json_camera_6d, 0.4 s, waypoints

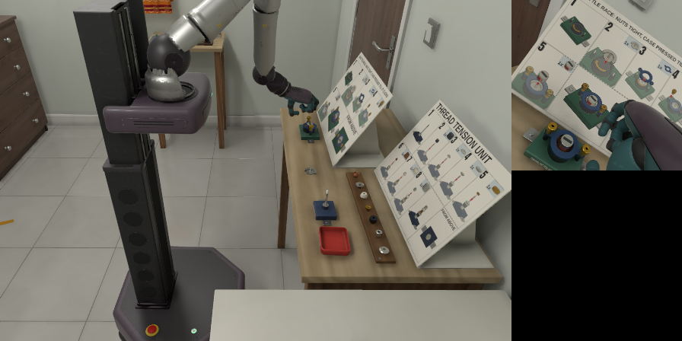R 179 -208 1436, 21 73 65, 97 -21 -7, 20, tips 16 23 107, 17 71 108, 6 44 74, -10 40 66, -22 39 59. Base. Camera 1563, 1 -82 -57
{"arm": {"position": [0.179, -0.208, 1.436], "rotation": [-0.086, -0.653, 0.752, 0.974, -0.214, -0.074], "gripper": 0.020, "thumb": [0.016, 0.023, 0.107], "index": [0.017, 0.071, 0.108], "middle": [0.006, 0.044, 0.074], "ring": [-0.010, 0.040, 0.066], "little": [-0.022, 0.039, 0.059]}, "base": [0.000, 0.000, 0.000]}

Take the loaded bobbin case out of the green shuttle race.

{"arm": {"position": [0.209, -0.200, 1.479], "rotation": [-0.022, -0.570, 0.821, 1.000, -0.004, 0.024], "gripper": 0.020, "thumb": [0.017, 0.022, 0.107], "index": [0.017, 0.071, 0.108], "middle": [0.006, 0.044, 0.074], "ring": [-0.010, 0.040, 0.066], "little": [-0.021, 0.039, 0.060]}, "base": [0.000, 0.000, 0.000]}
